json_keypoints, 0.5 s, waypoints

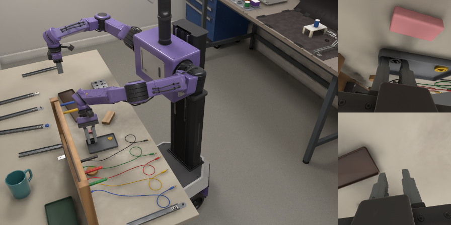R 432 -483 121, 0 0 -100, -29 -96 0, 28. L 527 44 22, 17 56 -81, -96 29 0, 21. Base. Camera 962 1199 1169, -47 -61 -64, -79 62 0
{"right": {"points": [431.7, -483.5, 240.7, 438.6, -460.6, 120.7, 424.7, -506.4, 120.7]}, "left": {"points": [506.5, -23.3, 119.6, 507.2, 49.5, 22.0, 546.2, 37.8, 22.0]}, "base": [0.0, 0.0, 0.000]}

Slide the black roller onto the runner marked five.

{"right": {"points": [444.1, -453.9, 253.6, 450.3, -398.1, 144.2, 436.6, -448.5, 131.0]}, "left": {"points": [500.7, -13.1, 155.3, 504.3, 49.5, 51.7, 535.7, 40.5, 52.5]}}
